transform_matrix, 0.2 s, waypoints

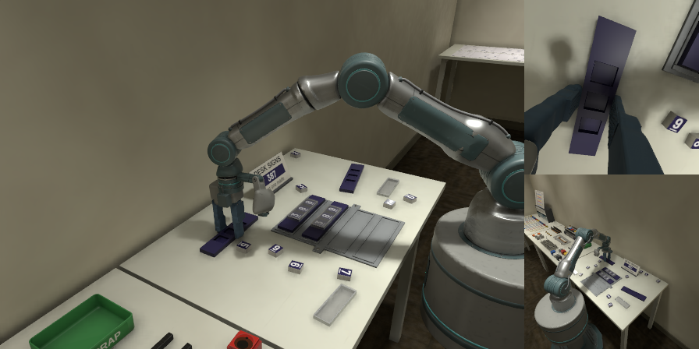R 621 290 17, -11 -1 -99, -99 -9 11, 47. Base. Camera -32 1035 678, 54 -72 -44, -80 -60 -1
matrix: 0.091 -0.989 -0.113 0.621 -0.996 -0.090 -0.010 0.290 -0.001 0.114 -0.994 0.017; gripper: 0.047
base: 0.000 0.000 0.000

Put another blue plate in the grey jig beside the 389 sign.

matrix: 0.099 -0.989 -0.113 0.600 -0.995 -0.099 -0.010 0.273 -0.001 0.113 -0.994 0.065; gripper: 0.039
base: 0.001 0.000 0.000
